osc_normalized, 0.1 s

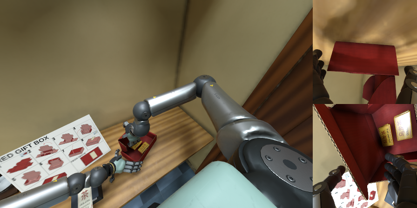R 525 -93 991, 56 16 -81, -82 -6 -57, 87, tips 0 -53 145, 23 51 147, 0 52 147, -23 51 147. L 469 -48 833, 34 -65 -68, 89 47 0, 126, tips 0 93 134, 23 -91 135, 0 -91 135, -23 -91 135. Base. Camera 127 -44 1549, 64 -39 -66, -52 -86 0

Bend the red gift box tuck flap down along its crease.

[0.001, -0.002, -0.001, 0.000, 0.000, 0.000, -0.38, 0.000, 0.000, 0.000, 0.000, 0.000, 0.000, 0.000, 0.000, 0.000, 0.000, 0.000, 0.000, 0.009, -0.013, -0.015, 0.000, 0.000, 0.000, -1.00, 0.000, 0.000, 0.000, 0.000, 0.000, 0.000, 0.000, 0.000, 0.000, 0.000, 0.000, 0.000, 0.000, 0.000, 0.000]
